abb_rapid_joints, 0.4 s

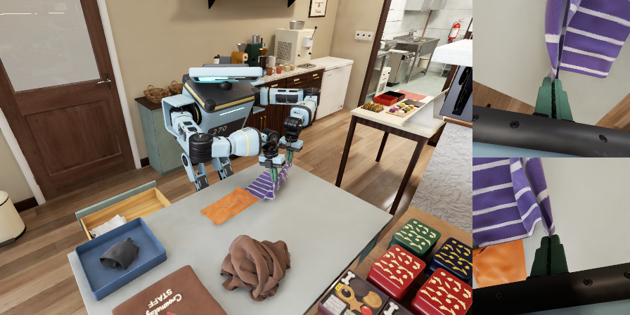R joints 114 22 -93 101 79 -81 -26, 509 -38 935, 20 7 -98, 94 27 21, 2. L joints 121 39 -102 116 89 -82 2, 441 156 926, 2 2 -100, -96 -27 -2, 2. Torso joints 426. Base. Camera 1145 -833 1649, -65 56 -51, 66 76 0
T_ROB_R: MoveAbsJ [114.2,21.8,-93.0,100.5,78.5,-80.9,-26.5], vmax, fine, tool0;
T_ROB_R: g_MoveTo 2.2;
T_ROB_L: MoveAbsJ [120.5,39.2,-101.5,115.7,89.4,-81.7,1.7], vmax, fine, tool0;
T_ROB_L: g_MoveTo 2.5;
Set_torso [425.6];
Set_base [0.0,0.0,0.0];

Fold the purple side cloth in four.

T_ROB_R: MoveAbsJ [111.6,15.5,-93.1,84.1,78.3,-78.4,-36.2], vmax, fine, tool0;
T_ROB_R: g_MoveTo 0.0;
T_ROB_L: MoveAbsJ [117.3,37.9,-101.3,103.1,90.3,-80.3,-9.6], vmax, fine, tool0;
T_ROB_L: g_MoveTo 0.0;
